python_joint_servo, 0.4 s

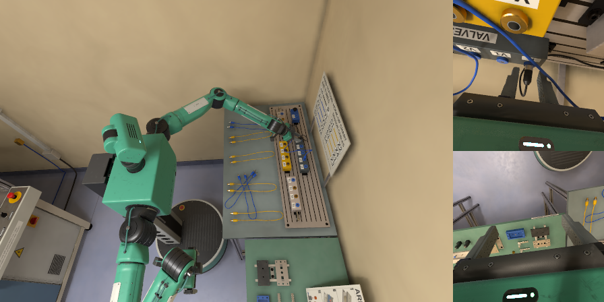R joints 98 90 -62 139 119 -113 54, 299 -386 372, 0 0 -100, 0 100 0, 110. L joints 78 46 -100 71 47 -30 54, 837 386 82, 75 -1 -66, 1 100 0, 32. Torso joints 706. Base. Camera 527 -484 1298, -10 55 -83, 99 0 -12
right.servo_j([1.713, 1.575, -1.077, 2.421, 2.076, -1.969, 0.951])
right.gripper.move(0.110)
left.servo_j([1.358, 0.795, -1.745, 1.230, 0.821, -0.520, 0.944])
left.gripper.move(0.032)
torso.move(0.706)
base.move(0.000, 0.000, 0.000)

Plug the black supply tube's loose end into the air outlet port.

right.servo_j([1.713, 1.576, -1.077, 2.422, 2.075, -1.969, 0.951])
left.servo_j([1.450, 0.913, -1.739, 1.440, 0.916, -0.677, 0.888])
